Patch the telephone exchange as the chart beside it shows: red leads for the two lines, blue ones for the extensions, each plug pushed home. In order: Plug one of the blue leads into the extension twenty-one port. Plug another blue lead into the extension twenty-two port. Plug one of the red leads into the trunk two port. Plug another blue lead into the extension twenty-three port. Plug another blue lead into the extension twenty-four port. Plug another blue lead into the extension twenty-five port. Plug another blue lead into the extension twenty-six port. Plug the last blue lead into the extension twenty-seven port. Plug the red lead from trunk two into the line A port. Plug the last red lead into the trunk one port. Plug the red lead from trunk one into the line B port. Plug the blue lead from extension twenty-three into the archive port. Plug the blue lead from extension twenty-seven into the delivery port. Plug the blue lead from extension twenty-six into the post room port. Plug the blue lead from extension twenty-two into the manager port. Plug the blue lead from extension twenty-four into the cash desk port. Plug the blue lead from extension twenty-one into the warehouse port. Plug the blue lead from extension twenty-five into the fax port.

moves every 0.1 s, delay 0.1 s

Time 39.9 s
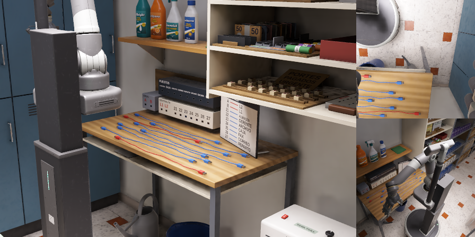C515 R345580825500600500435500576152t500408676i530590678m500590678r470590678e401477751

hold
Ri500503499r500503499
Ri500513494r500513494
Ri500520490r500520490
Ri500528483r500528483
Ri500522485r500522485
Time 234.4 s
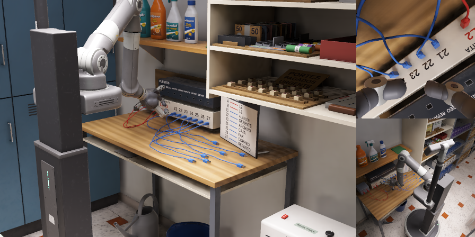C515 R490650844567551554485438577023t500476657i530624657m500522660r470625657e452516800

R527502461522529508500
R525503463522531507500
R522503467522531507500e515511498
R520504470522531506500e515509497
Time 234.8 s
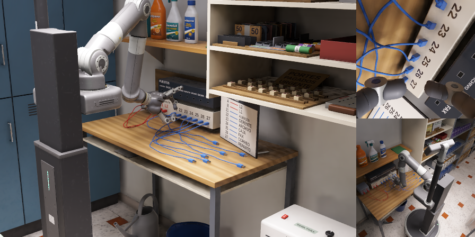C515 R501650828579546540520419555023t500476657i530624657m500522660r470625657e458520799

R520504472522531505500
R519504474522531505500
R518504475522531505500
R518503475521531505500
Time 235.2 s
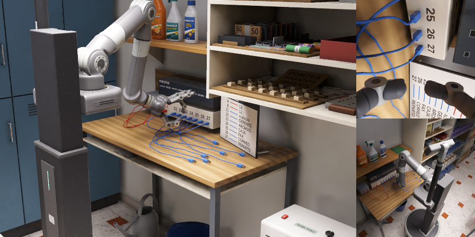C515 R510652815588545516544411509023t500476657i530624657m500522660r470625657e463523797

R519503475521532505500e512497488
R519503475520533504500e514496486
R519503475519533503500e513496485
R519503476518533503500e513496484
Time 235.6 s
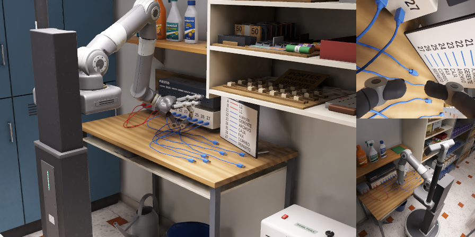C515 R518653803586550488542419458023t500476657i530624657m500522660r470625657e468522792

R519503475518533502500e513496484
R519503475517534500500e514497483
R519503475516534499500e514500484
R519502476516534498500e514501484
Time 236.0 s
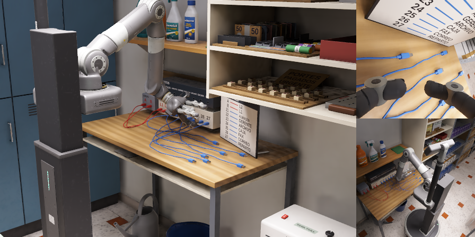C515 R526655792571559463512438423023t500476657i530624657m500522660r470625657e474521785

R519502476515535496500e514503486
R519503476513535494500e514506488
R519503476512535493500e514509489
R519504475511535491500e514510490
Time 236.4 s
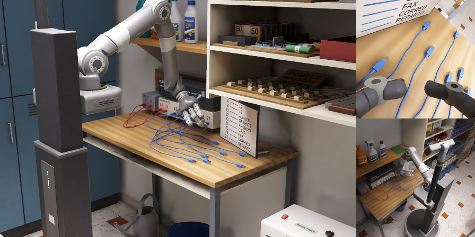C515 R534656781550566445464458417023t500476657i530624657m500522660r470625657e480522779

R521508470510534489500e516515491
R523513467508532488500e517518490
R522518466505525491500
R520520468503516494500
